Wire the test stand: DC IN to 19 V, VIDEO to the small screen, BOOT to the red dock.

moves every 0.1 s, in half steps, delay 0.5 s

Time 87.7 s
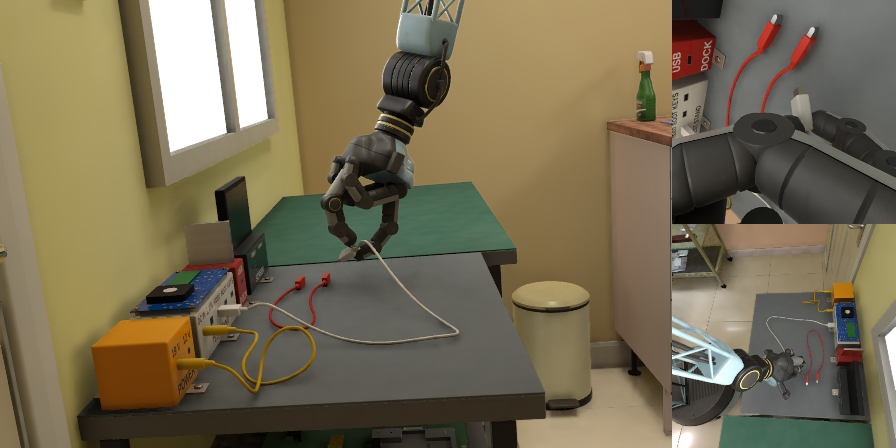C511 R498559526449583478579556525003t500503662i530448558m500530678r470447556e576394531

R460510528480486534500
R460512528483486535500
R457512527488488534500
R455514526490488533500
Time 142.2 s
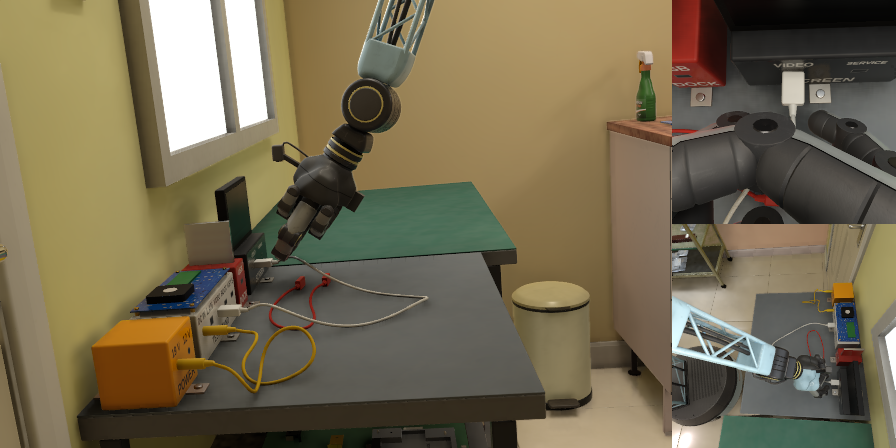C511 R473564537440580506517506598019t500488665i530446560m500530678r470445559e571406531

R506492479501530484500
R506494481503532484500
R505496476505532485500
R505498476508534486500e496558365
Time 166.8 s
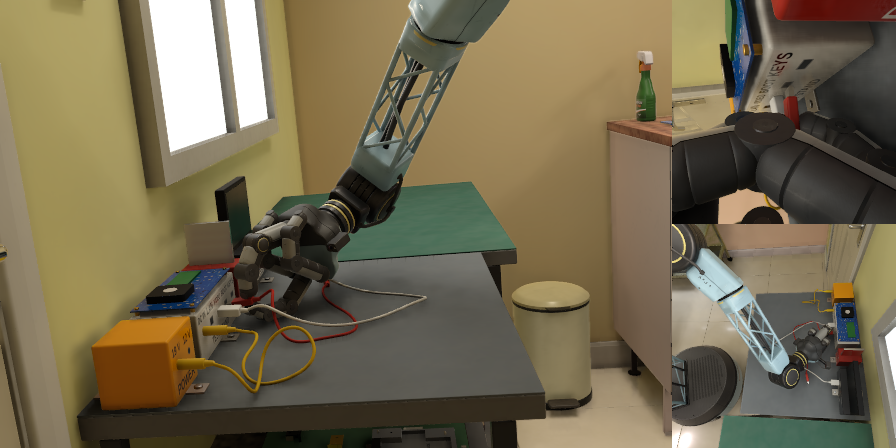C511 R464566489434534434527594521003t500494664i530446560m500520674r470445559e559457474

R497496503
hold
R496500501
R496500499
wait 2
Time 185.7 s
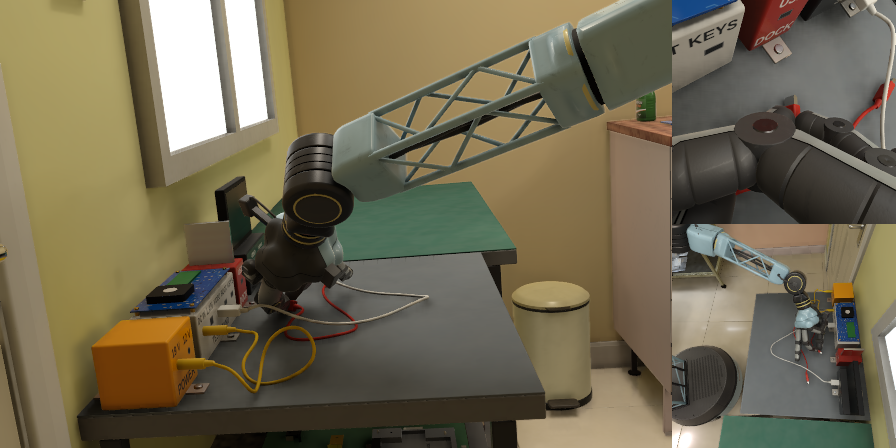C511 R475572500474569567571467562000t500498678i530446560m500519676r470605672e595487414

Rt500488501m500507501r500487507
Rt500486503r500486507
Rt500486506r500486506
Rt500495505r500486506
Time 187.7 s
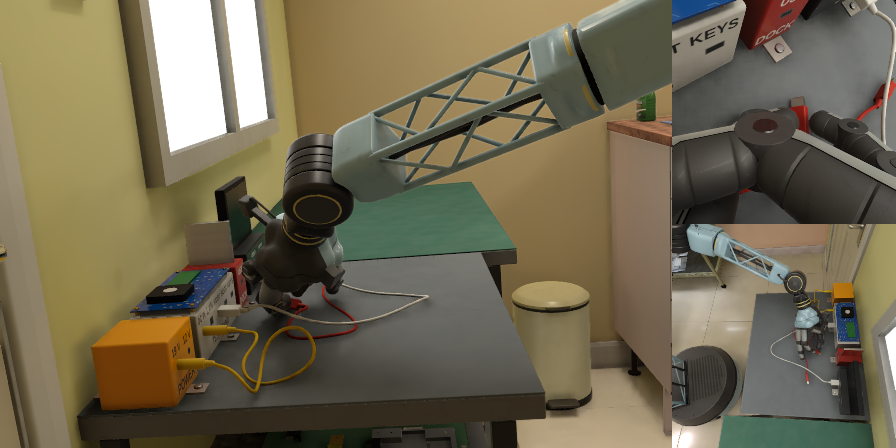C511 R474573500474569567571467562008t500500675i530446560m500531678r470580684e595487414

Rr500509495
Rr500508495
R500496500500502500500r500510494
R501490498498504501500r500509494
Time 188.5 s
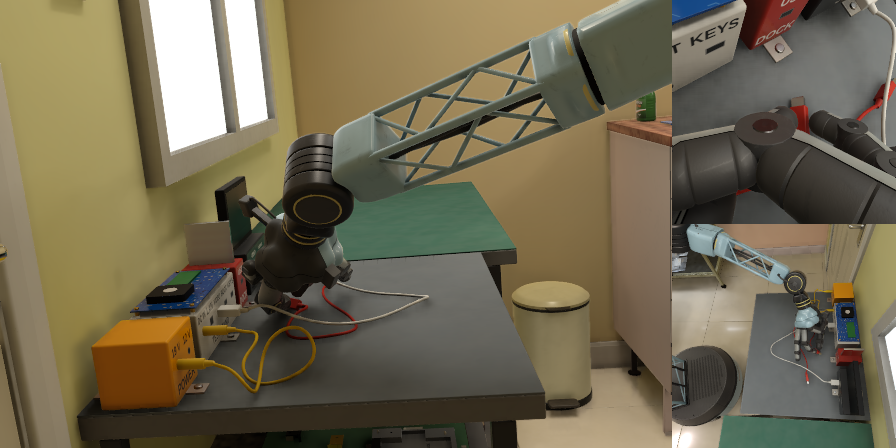C511 R474573500474569567571467562008t500499676i530446560m500531678r470603673e595487414

R506494502494508505500
R506494500494508505500
R506492500495508503500
R508492500495508503500
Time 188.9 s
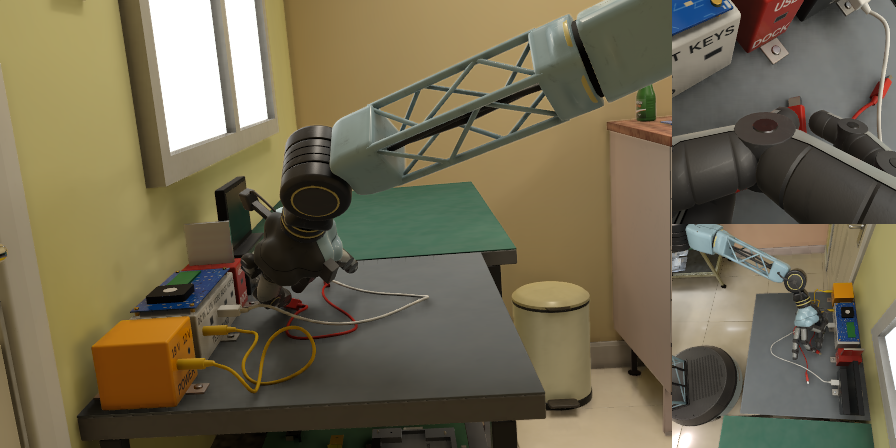C511 R475571499475570567574469560008t500500675i530446560m500531678r470612667e595485413

R508492500497508503500
R508492500497506503500
R506492500498504501500
hold
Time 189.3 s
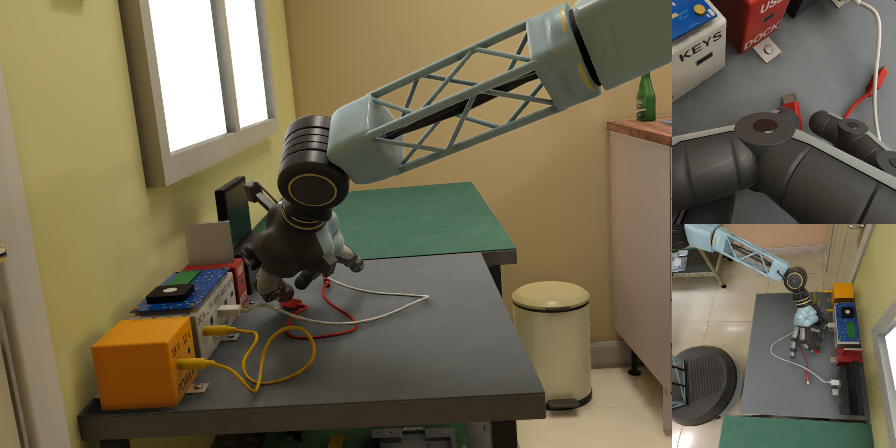C511 R476569499476572565578474557008t500500675i530446560m500531678r470613666e594482413

hold
Rt500499500m500498500
Rt500492499m500493501
Rm500493501
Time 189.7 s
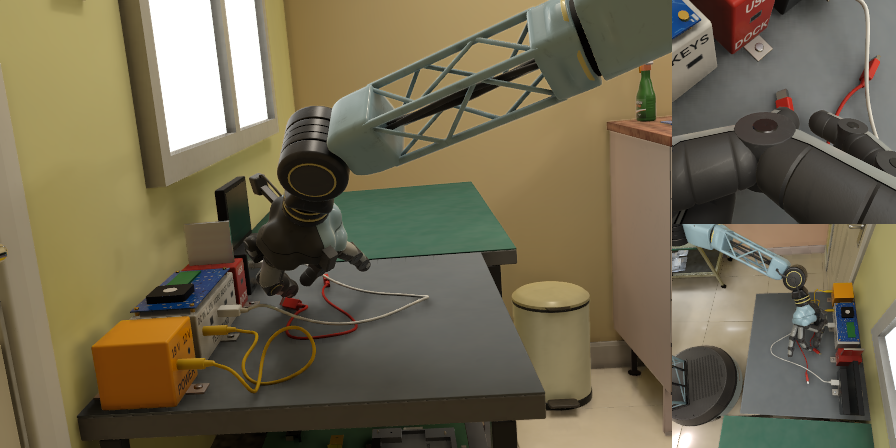C511 R478567499478573564582478553008t500500675i530446560m500531678r470613666e594480412

Rt500492499m500493500
Rt500490500
Rt500488501
Rt500487501
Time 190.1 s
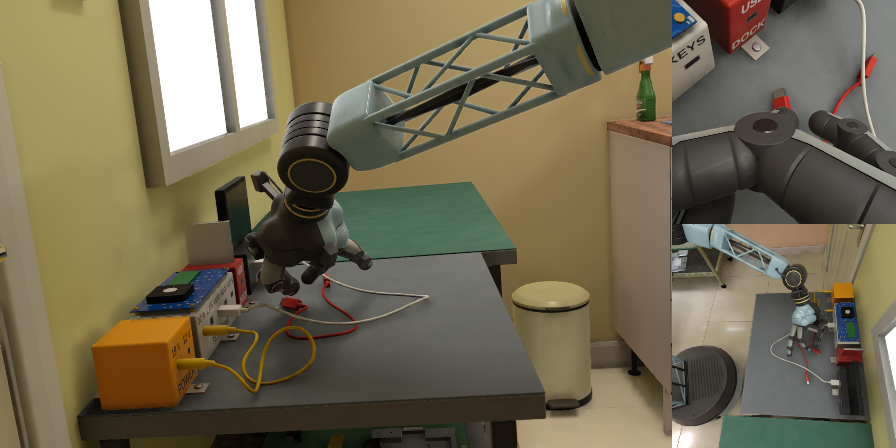C511 R478567499479574564582478552007t500500675i530446560m500530678r470613666e594480412

Rt500489501
hold
hold
Rr500487508
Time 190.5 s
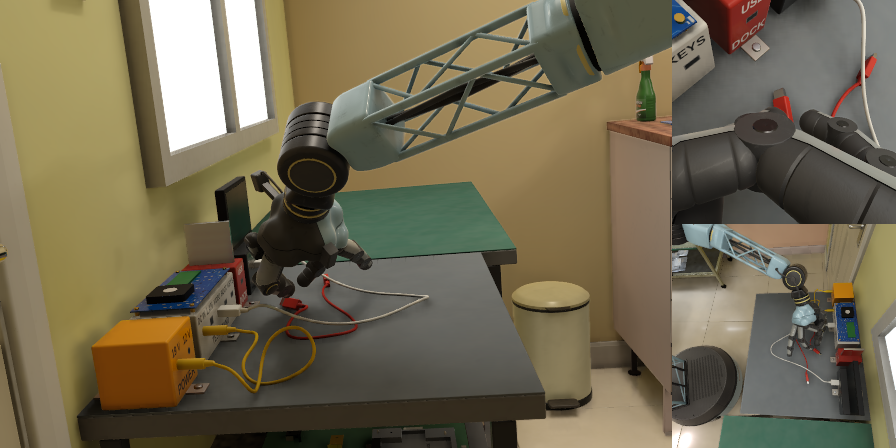C511 R478567499479574564582478552010t500490675i530446560m500523678r470613666e594480412

Rr500488507
Rr500487508
Rr500486507
Rr500486506
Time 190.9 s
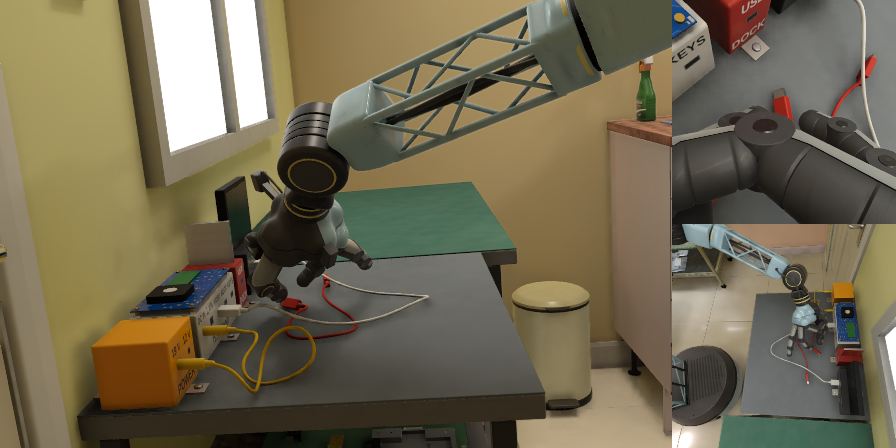C511 R478567499479574564582478552021t500478676i530446560m500523678r470613666e594480412

Rr500486506
Rr500486505
Rr500486505
Rr500485504
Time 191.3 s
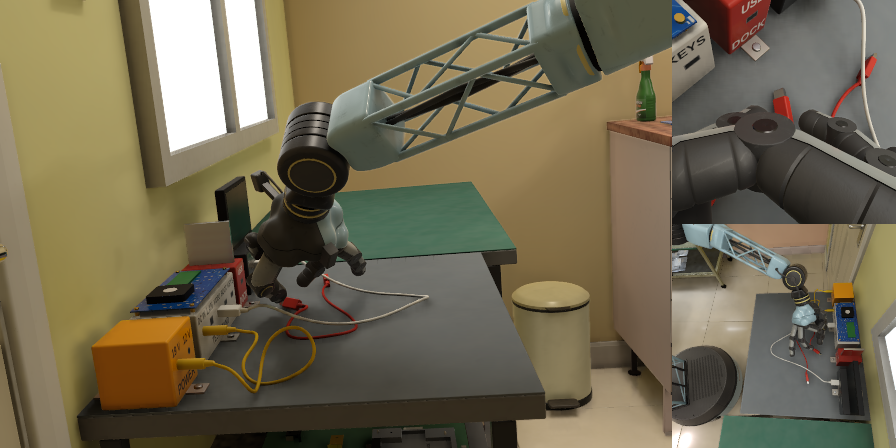C511 R478567499479574564582478552022t500477676i530446560m500523678r470601673e594480412

Rr500485503
Rt500500499r500485503
Rt500502498r500485502
Rt500501498r500485502
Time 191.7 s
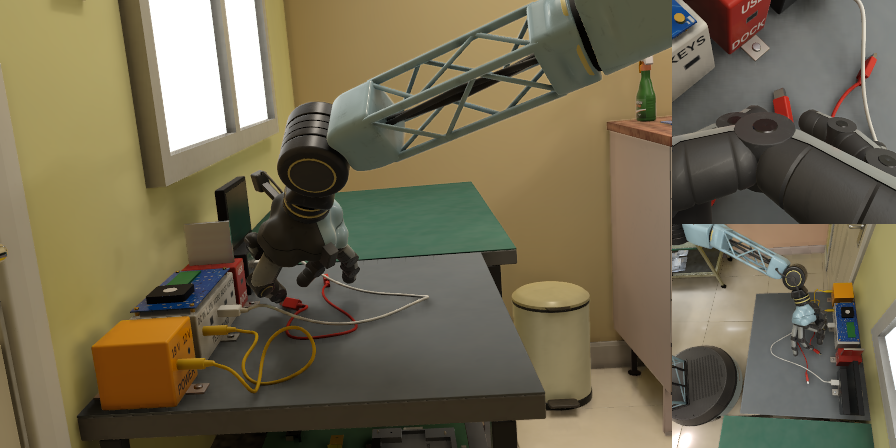C511 R478567499479574564582478552022t500477676i530446560m500523678r470585680e594480412

R500498500499500502500r500485501
R502496501t500500498r500485500
R504494501498498501500t500501498r500485500
R504494501496496501500t500502498r500485499
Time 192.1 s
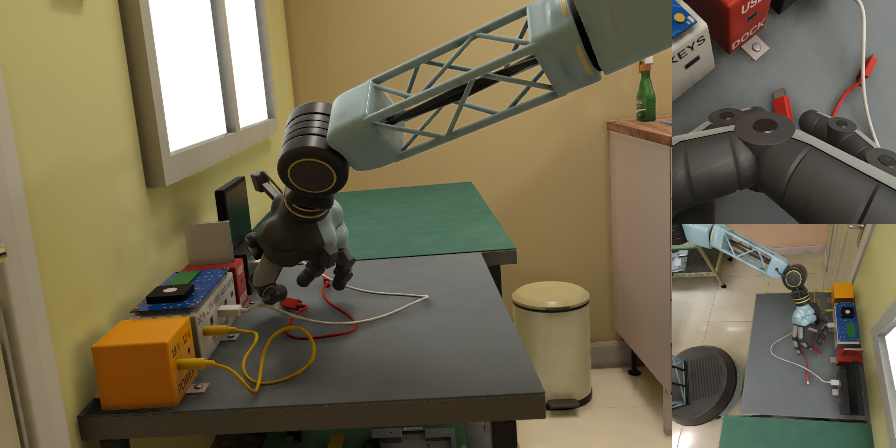C511 R478567499479574564582478552021t500478675i530446560m500523678r470565685e594480412

R504494501495496503500t500503498r500485499
R504496501495496503500t500503498r500485498
R504498499495496503500t500503498r500486498
R502496499495496503500t500503497r500486497
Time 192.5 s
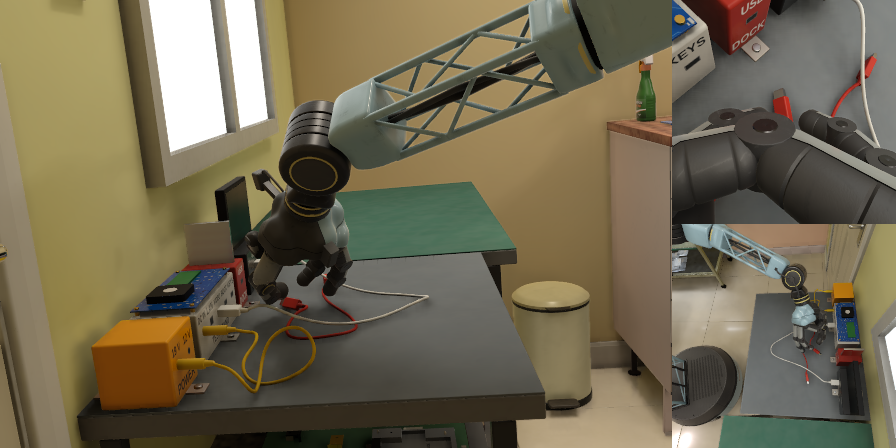C511 R478566499478574564582479553020t500480672i530446560m500523678r470547686e595479411

R504498499496496501500t500503497r500486496
R504498499496496501500t500503497r500486496
R504498501497496503500t500503497r500486495
R504498501497496503500r500487495
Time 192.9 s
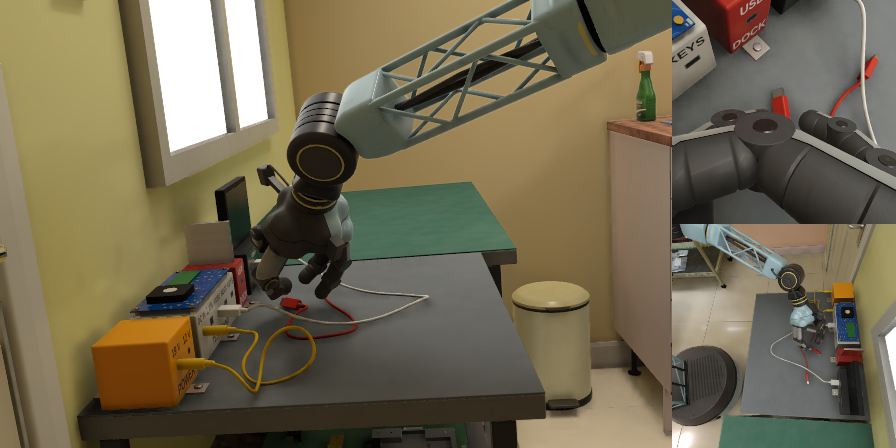C511 R479565499475576560581482556017t500482670i530446560m500522678r470529685e595475410

R504498501495496503500r500487494
R504496501495496503500r500487494
R504498501495496503500r500488493
R504500499496496501500r500489493
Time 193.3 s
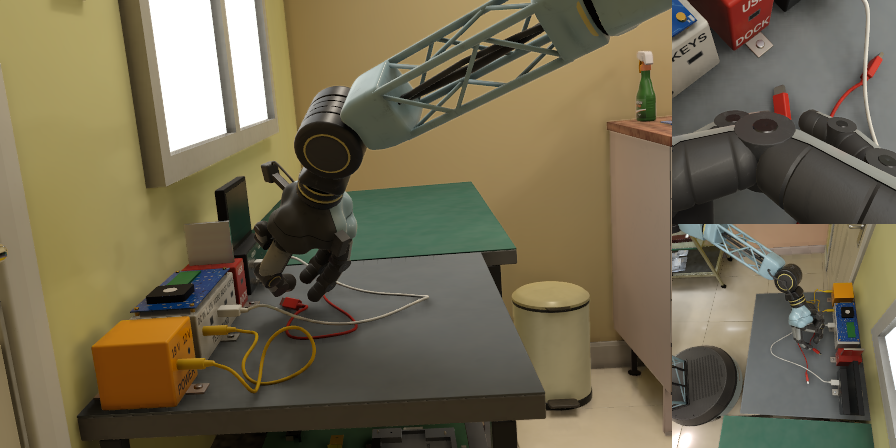C511 R480565499472577557580485559013t500486667i530446560m500522678r470513681e595471409

R502496501496496501500t500500501r500492494
R506498502495496503500r500494495
R506498502495496503500r500495495
R504498499495496503500r500496496
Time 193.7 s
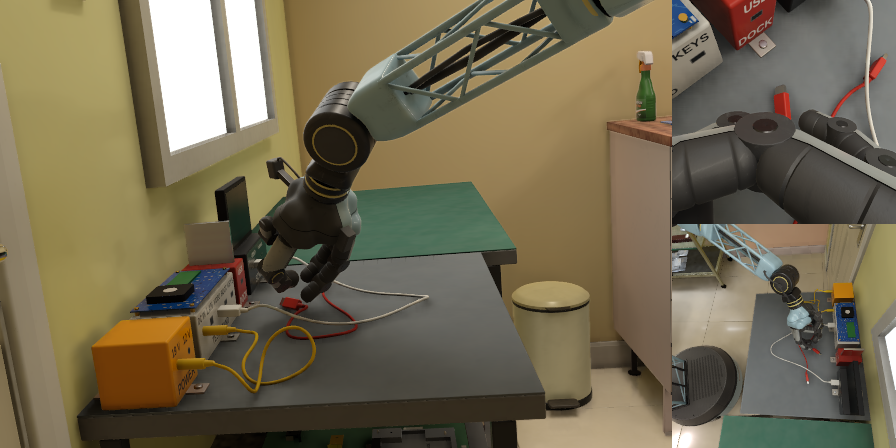C511 R480565499468578554578489562011t500488665i530446560m500522678r470497674e595466408

R504498501496496501500r500497496
R504498501495496503500r500497496
R506498502495496503500r500498496
R506496502495496503500r500498496
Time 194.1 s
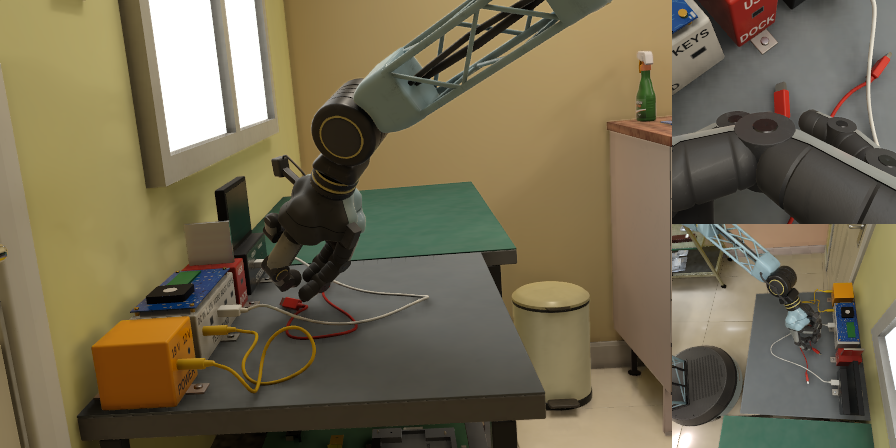C511 R481564499466579550576492564012t500488666i530446560m500522678r470487667e593460408

R506498500496496501500r500498496
R504498499496496501500r500498496
R504498501495496503500r500498496
R504498501r500498496
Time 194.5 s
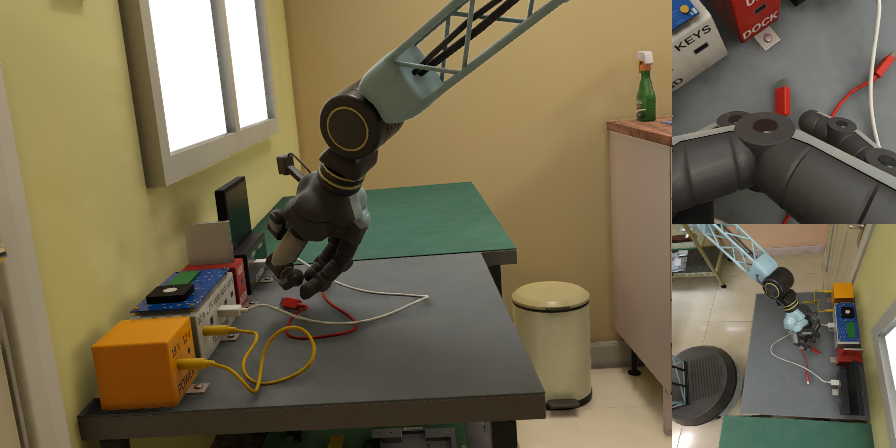C511 R482564499463580546574496567012t500488666i530446560m500522678r470483662e592454409

R506498500498498501500r500498496
R507498498498496501500r500498496
R506496502495496503500r500498496
R505496504r500499496
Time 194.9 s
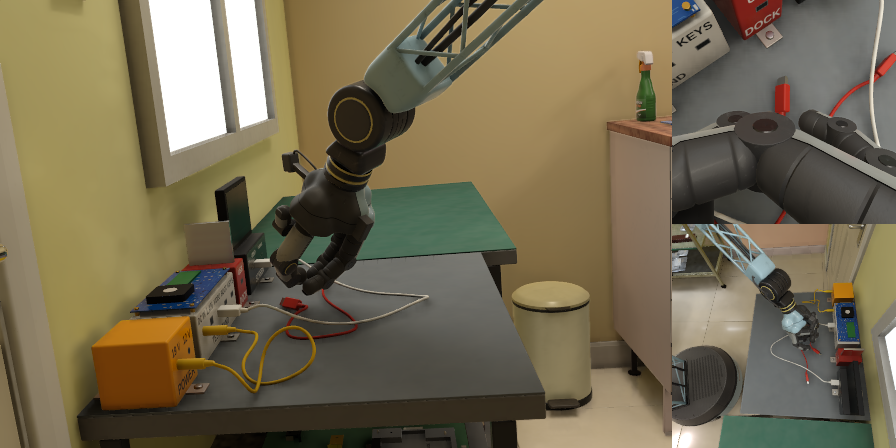C511 R483564499461581543572498569011t500488666i530446560m500522678r470481657e590446411

R504498499r500499496
R505500497r500499496
Rr500499496
Rr500499496
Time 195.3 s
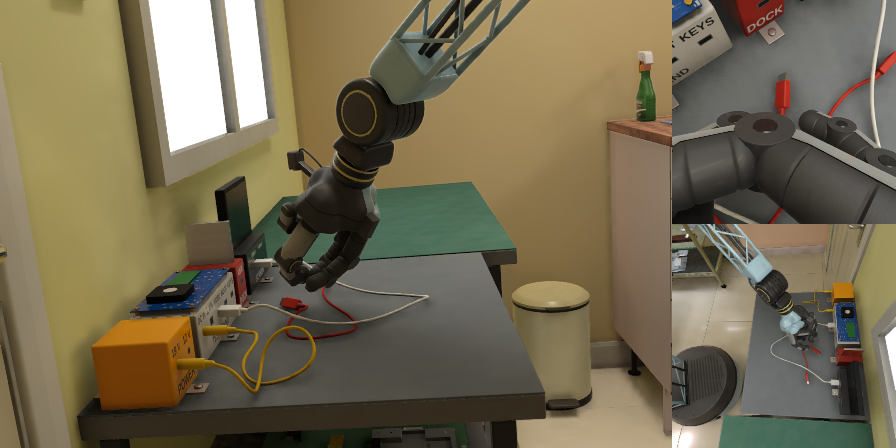C511 R484564498458581540571501571011t500488666i530446560m500522678r470479652e588439414

Rr500499496
Rr500499496
Rm500502500r500500497
Rr500498495
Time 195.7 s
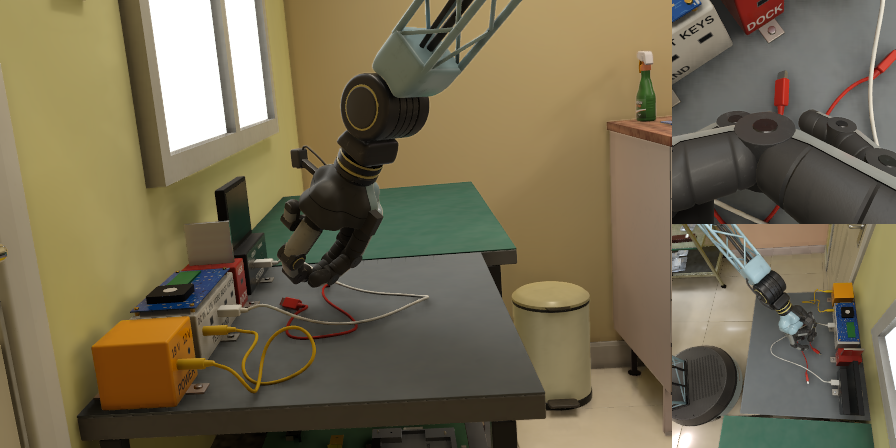C511 R485563498457582539570503571011t500488666i530446560m500522678r470477647e586434417

Rr500498494
hold
Rr500499495
Rr500499495
hold
